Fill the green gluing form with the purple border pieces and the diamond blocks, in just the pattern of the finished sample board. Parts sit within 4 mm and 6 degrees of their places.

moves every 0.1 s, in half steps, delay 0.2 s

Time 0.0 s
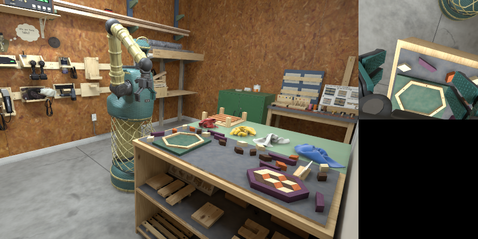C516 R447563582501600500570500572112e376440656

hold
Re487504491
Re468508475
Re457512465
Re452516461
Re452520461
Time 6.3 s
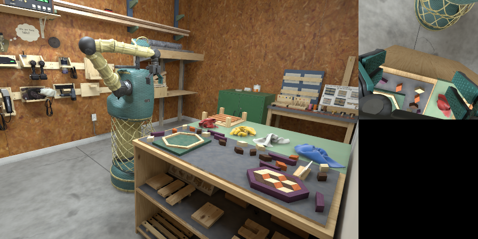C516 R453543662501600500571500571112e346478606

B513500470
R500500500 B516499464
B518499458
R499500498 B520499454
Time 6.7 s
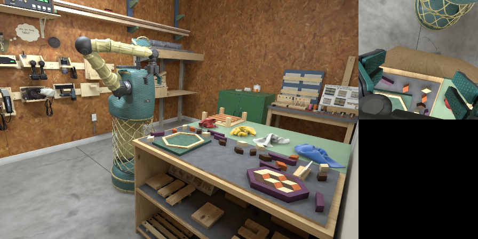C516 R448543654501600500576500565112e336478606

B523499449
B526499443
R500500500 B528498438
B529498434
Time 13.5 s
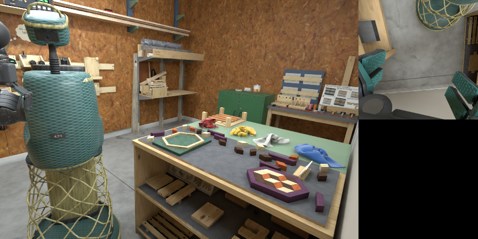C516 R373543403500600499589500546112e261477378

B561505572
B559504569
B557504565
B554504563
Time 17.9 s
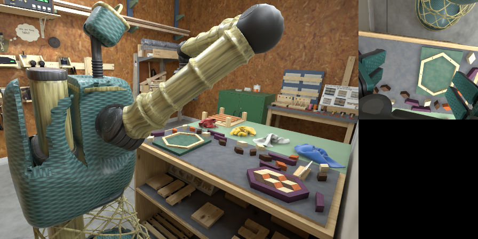C516 R506543509501600500435500576112e553477398

R499500498 B499500522
B500500514
R501500497
hold
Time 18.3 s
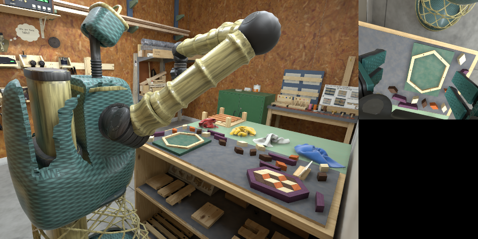C516 R502543515501600500430500571112e557477409

hold
hold
hold
R500498500
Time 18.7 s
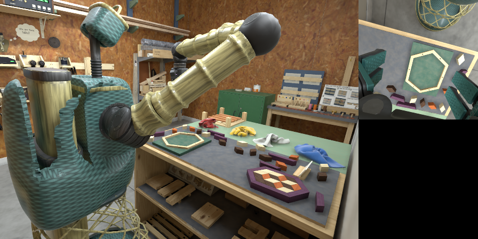C516 R502543515501600501429500571112e557477409

R500490500e500490500
R498474501e500474500
R498460501e500460500
R498450501e497454499
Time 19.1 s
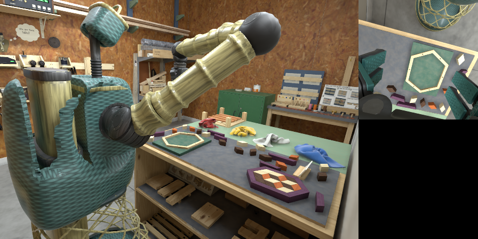C516 R503540515501600501430500571112e557475409

R500448500e497454499
R500454500e500456500
R498456501e500456500
R498458501e500458500
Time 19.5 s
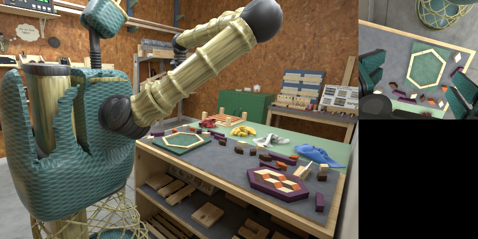C516 R503530515501600501430500571112e557465408

R498460501e500460500
R500468500e503462501
R500482500e504474503
hold
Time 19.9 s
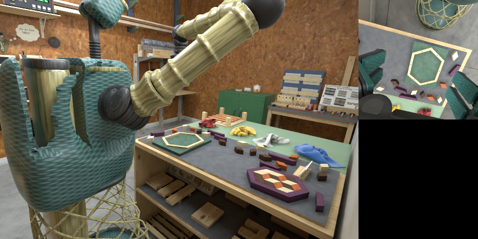C516 R502521515501600501430500571112e557456409

hold
hold
R498498501
hold
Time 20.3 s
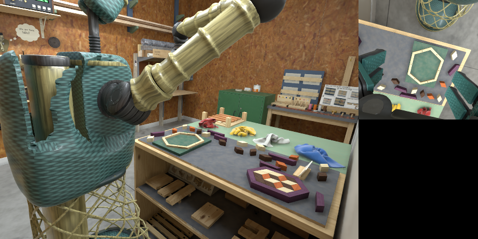C516 R503520515501600501430500571112e557455409

hold
R501504502498502501500
R504508503497506504500
R507514505498510505500e499498503
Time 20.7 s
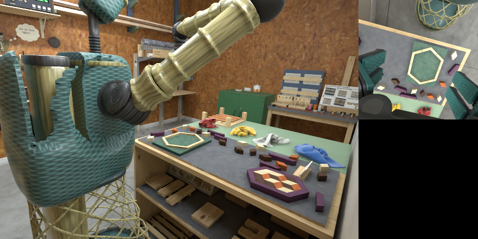C516 R502520515501600500430500571112e557455409

R510518506496512506500e496494502
R511524508495516507500e496494506
R512530512494520510500e495496509
R517536512492524511500e496494511
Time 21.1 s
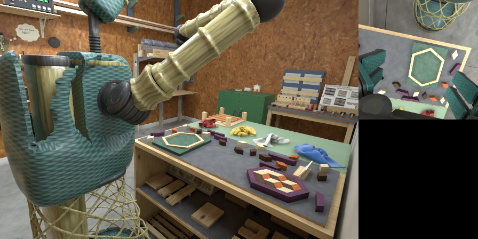C516 R504524516496600498435499576112e557454410

R523540511490528511500e496494511
R527544509490532511500e496494511
R529548510490534511500e496494511
R536552509488538512500e494490512
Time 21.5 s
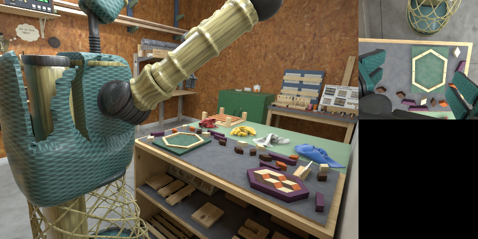C516 R509532519487599492452500587112e556453412

R542558509488542512500e494490512
R546560504487546511500e494490512
R551562500486548509500e494490510
R558566496487552506500e492490511
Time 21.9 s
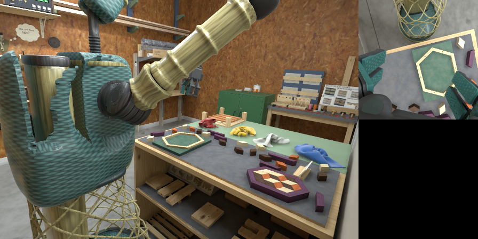C516 R518546520473596489484507598112e555451415

R565568491487554504500e490488511
R573568485485556505500e490488511
R578568478486558502500e490488511
R584568471485558501500e489486510
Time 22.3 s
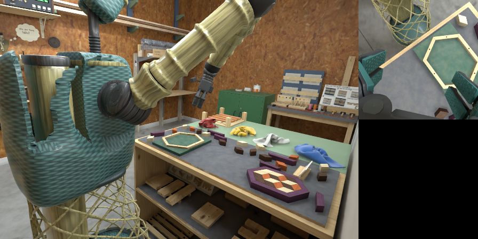C516 R533561518463593491523518596112e554450418

R588564462486560498500e487486511
R591564454485560496500e487486511
R596560445483560493500e486484511
R598556437484560490500e486484511
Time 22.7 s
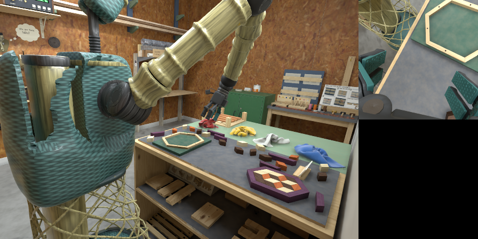C516 R552576510460592498562528573112e552447420

R601548429486560489500e485482510
R600542421486558489500e485482510
R598536413485556487500
R593530408486554485500
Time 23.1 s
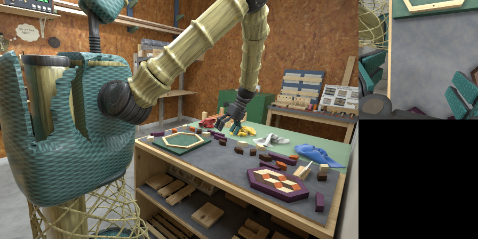C516 R571586497465594504587531540112e550445421

R590524406488552484500
R585516404488548484500
R578510405488544484500
R572502405488542484500
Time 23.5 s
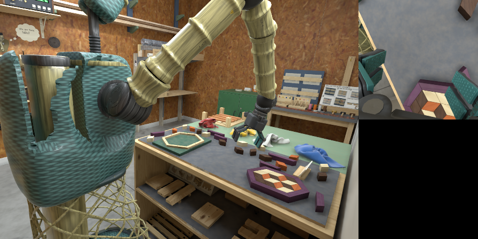C516 R591593476476597507597524499112e548443422

R565498409489538486500
R556496413490534485500
R549494421491530486500
R540490432492526488500
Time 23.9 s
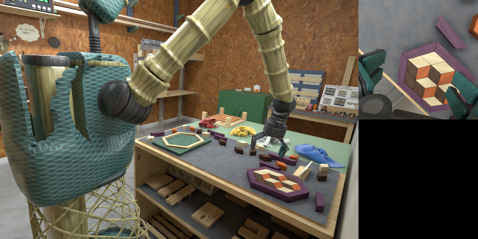C516 R608593453490599505593511464112e545440423

R532490442493522490500
R524492453494516492500
R518492464495512494500
R511494477497508495500
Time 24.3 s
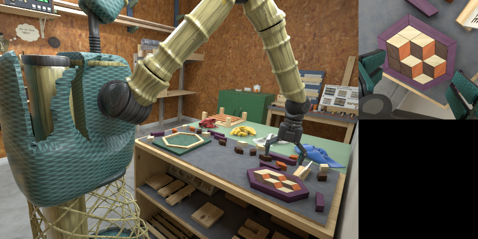C516 R615592440497600502586504450112e544439424

R506496488498504496500
hold
hold
R498500501
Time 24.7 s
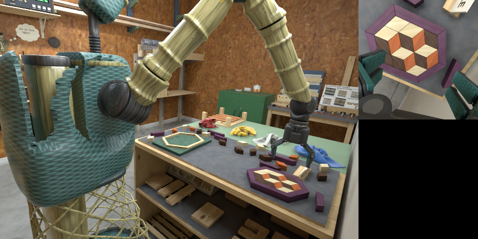C516 R618591436500600500584500445112e543438425

hold
hold
hold
R497498504
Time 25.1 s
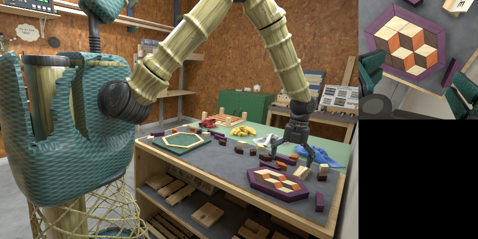C516 R618591436500600500584500445112e543438425

hold
hold
hold
R508496494500500500460
